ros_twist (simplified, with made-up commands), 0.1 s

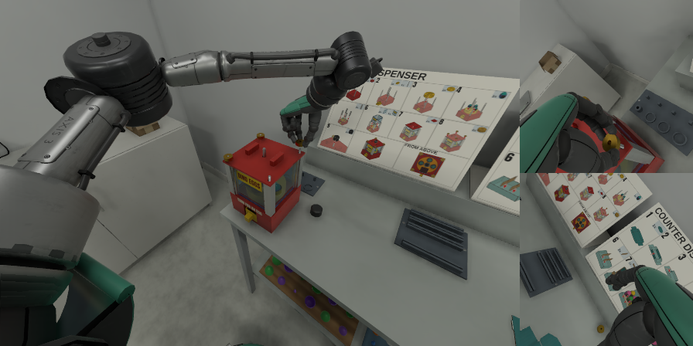R 459 -440 1086, -1 1 -100, 96 26 -1, 96, tips 15 -12 123, 24 106 124, 6 106 126, -10 41 66, -22 39 60. L 566 130 1048, 0 0 -100, -56 -83 0, 17, tips 15 -31 124, 24 -61 125, 5 -63 125, -10 -42 56, -22 -42 51. Base. Head 25 34. Camera 134 37 1308, 68 35 -65, 42 -91 -5

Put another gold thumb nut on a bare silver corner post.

right_twist: {linear: {x: 0.000, y: 0.000, z: 0.000}, angular: {x: 0.00, y: 0.00, z: 0.00}}
right_gripper: {position: 0.096}
right_thumb: {thumb_x: 0.000, thumb_y: 0.000, thumb_z: 0.000}
right_index: {index_x: 0.000, index_y: 0.000, index_z: 0.000}
right_middle: {middle_x: 0.000, middle_y: 0.000, middle_z: 0.000}
right_ring: {ring_x: 0.000, ring_y: 0.000, ring_z: 0.000}
right_little: {little_x: 0.000, little_y: 0.000, little_z: 0.000}
left_twist: {linear: {x: 0.000, y: 0.001, z: -0.039}, angular: {x: 0.04, y: -0.08, z: -0.09}}
left_gripper: {position: 0.002}
left_thumb: {thumb_x: 0.000, thumb_y: 0.000, thumb_z: 0.000}
left_index: {index_x: 0.000, index_y: 0.000, index_z: 0.000}
left_middle: {middle_x: 0.000, middle_y: 0.000, middle_z: 0.000}
left_ring: {ring_x: 0.000, ring_y: 0.000, ring_z: 0.000}
left_little: {little_x: 0.000, little_y: 0.000, little_z: 0.000}
cmd_vel: {linear: {x: 0.000, y: 0.000}, angular: {z: 0.00}}
head: {pan: 0.00, tilt: 0.00}
